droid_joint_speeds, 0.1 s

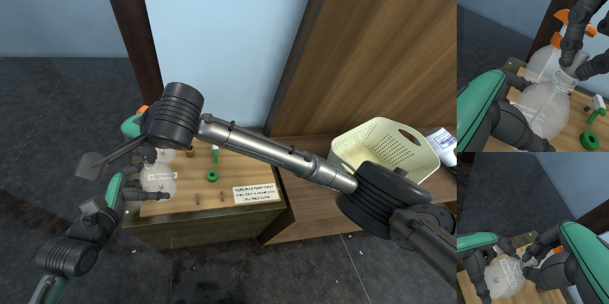R joints 82 20 -64 111 34 -78 38, 554 90 615, 2 5 -100, 79 61 5, 4, tips 14 38 125, 24 55 126, 6 57 125, -10 43 56, -22 42 51. L joints 7 16 -11 122 15 -30 65, 552 98 509, 39 -75 -53, -88 -47 2, 91, tips 15 7 124, 23 -97 127, 7 -100 125, -10 -40 66, -22 -39 60. Torso joints 7. Base. Head -10 25. Camera 307 -16 976, 55 -16 -82, -15 -98 9

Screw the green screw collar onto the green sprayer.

[0.00, 0.00, 0.00, 0.00, 0.00, 0.00, 0.00, 1.00, 0.000, 0.000, 0.000, 0.000, 0.000, 0.000, 0.000, 0.000, 0.000, 0.000, 0.000, 0.000, 0.000, 0.000, 0.000, 0.00, 0.00, 0.00, 0.00, 0.00, 0.00, 0.00, 0.05, 0.000, 0.000, 0.000, 0.000, 0.000, 0.000, 0.000, 0.000, 0.000, 0.000, 0.000, 0.000, 0.000, 0.000, 0.000, 0.000, 0.000, 0.000, 0.00, 0.00, 0.00]
